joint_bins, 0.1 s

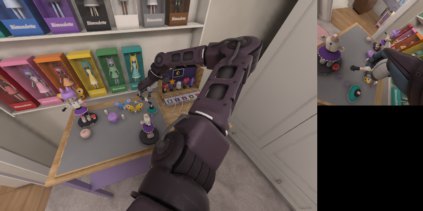R joints 41 120 -58 106 140 -49 -61, 308 -480 994, 0 -1 -100, 83 56 -1, 12, tips 13 28 104, 20 51 105, 5 52 105, -8 36 47, -18 35 43. Torso joints 631. Base. Head -68 43. Camera 81 -111 1358, 28 -66 -70, -93 -38 -1

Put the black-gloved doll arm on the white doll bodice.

133 129 133 137 129 115 120 0 128 128 128 128 128 128 128 128 128 128 128 128 128 128 128 128 128 128 128 128 128
